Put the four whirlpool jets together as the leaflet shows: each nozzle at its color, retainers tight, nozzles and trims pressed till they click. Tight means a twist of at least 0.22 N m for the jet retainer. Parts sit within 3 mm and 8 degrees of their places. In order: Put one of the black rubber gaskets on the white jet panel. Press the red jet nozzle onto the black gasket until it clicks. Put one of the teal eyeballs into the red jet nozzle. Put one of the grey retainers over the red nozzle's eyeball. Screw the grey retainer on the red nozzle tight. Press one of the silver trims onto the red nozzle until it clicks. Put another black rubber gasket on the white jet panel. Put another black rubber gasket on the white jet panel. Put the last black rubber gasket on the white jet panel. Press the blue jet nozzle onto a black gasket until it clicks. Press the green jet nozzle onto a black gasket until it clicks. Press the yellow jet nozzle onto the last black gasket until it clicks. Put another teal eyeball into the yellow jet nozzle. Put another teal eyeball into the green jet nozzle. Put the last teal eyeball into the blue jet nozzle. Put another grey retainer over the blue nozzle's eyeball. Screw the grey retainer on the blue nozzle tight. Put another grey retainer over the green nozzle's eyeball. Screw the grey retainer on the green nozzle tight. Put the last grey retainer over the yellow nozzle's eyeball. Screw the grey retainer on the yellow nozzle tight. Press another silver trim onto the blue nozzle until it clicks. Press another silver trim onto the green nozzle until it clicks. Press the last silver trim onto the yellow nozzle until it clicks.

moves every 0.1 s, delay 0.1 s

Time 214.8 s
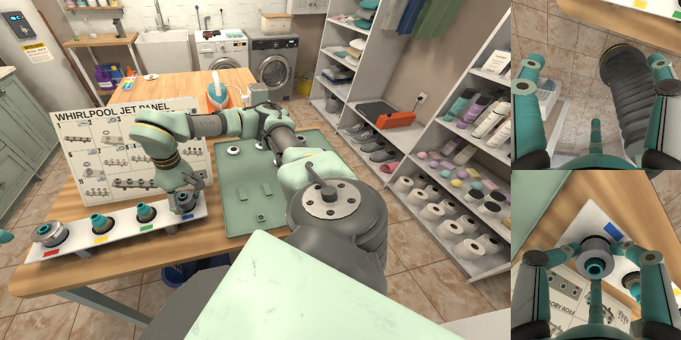C545 R450617335500600500410500457048t500467646i527515647m473516646e512573365 L391574268500600500551500586142t500582647i571459647m429459647e384524198 E441545

Rt500496500i505503500m496502500
Rt500497500i504502499
hold
R501498499500493500500i500501500
R501498499500474500500m499501500
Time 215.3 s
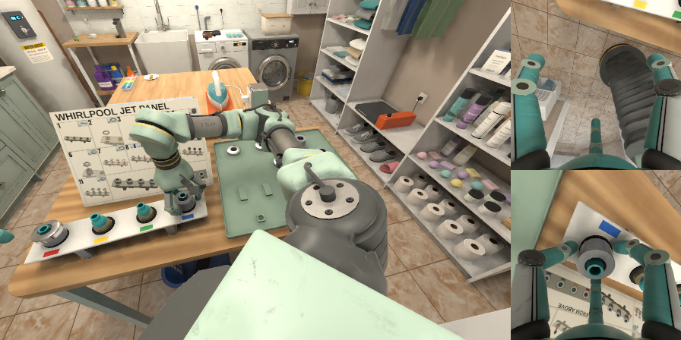C545 R450617335500600500405500469057t500463646i532518646m469518646e512574364 L391574268500600500551500586142t500582647i571459647m429459647e384524198 E441545

R501498499501453500500
R500499498501439500500
R500499498500433500500
R500499498500431500500
R501498499500431500500
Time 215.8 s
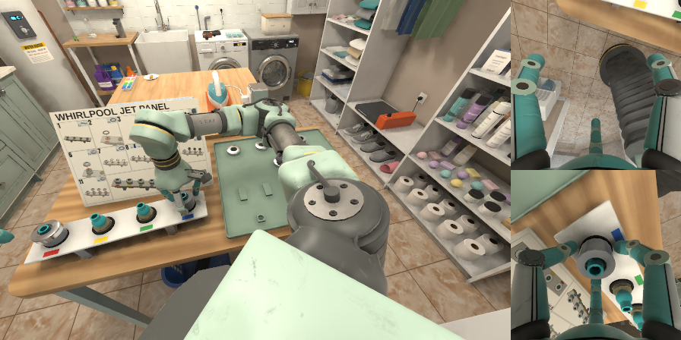C545 R450617335500600500439500421058t500463646i532519647m468519646e512570365 L391574268500600500551500586142t500582647i571459647m429459647e384524198 E441545

R501498499500431500500
R501498499500430500500
R501498499500430500500
R501498499500430500500
R500498499500431500500
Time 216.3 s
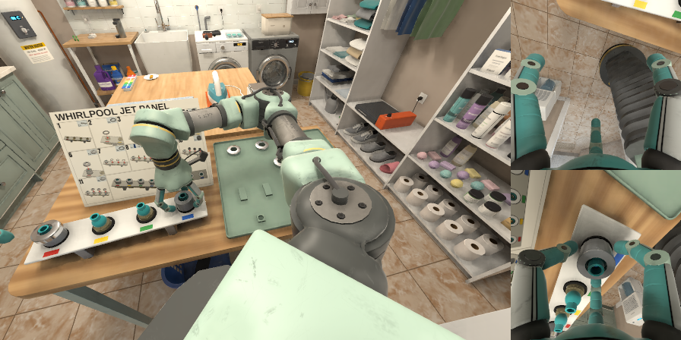C545 R450617335500600500532500405058t500463646i532519647m468519646e513563366 L391574268500600500551500586142t500582647i571459647m429459647e384524198 E441545

R500499498500431500500
R500499498500430500500
R500499499500430500500
R501498499500430500500
R501498499500431500500
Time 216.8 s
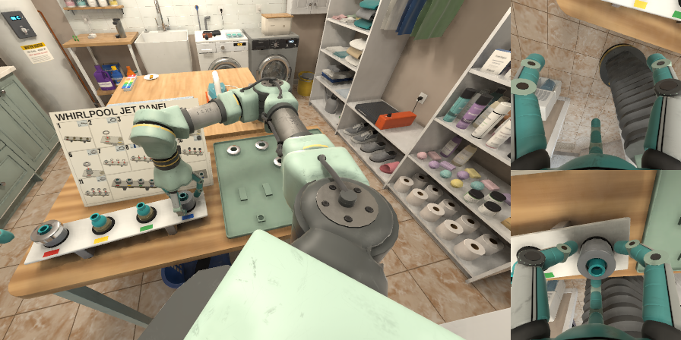C545 R450618335500600500596500473058t500463646i532519647m468519646e512557367 L391574268500600500551500586142t500582647i571459647m429459647e384524198 E441545

R501498499500430500500
R500498499500430500500
R500498498500430500500
R500499498500431500500
R501499498500431500500
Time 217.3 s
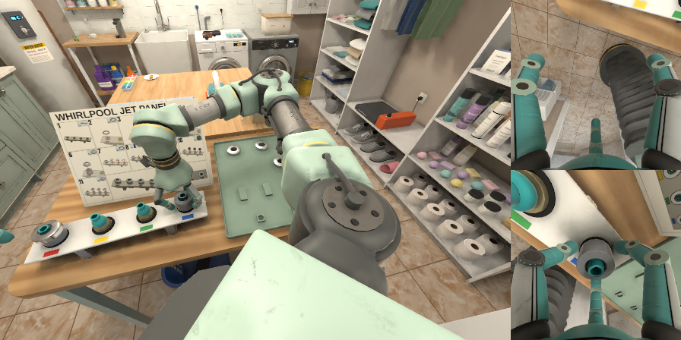C545 R450617335500600500576500565058t500463646i532519647m468519646e512552367 L391574268500600500551500586142t500582647i571459647m429459647e384524198 E441545

R501499499500430500500
R501498499500430500500
R500498499500430500500
R500498499500430500500
R501498499500430500500t500505500i496497500m504497500
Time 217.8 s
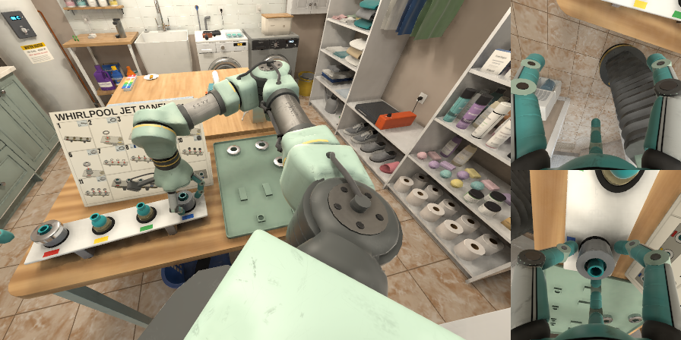C545 R450617335500600500488500599058t500463646i532519647m468519646e512547367 L391574268500600500551500586142t500582647i571459647m429459647e384524198 E441545

R501498499500431500500
R501499498500437500500t500505500i495497500m504497500
R500499498500456500500t500502500i495497500m504498500
R500499499t500499500i495497500m504498500
Rt500501500i499499500m501500500
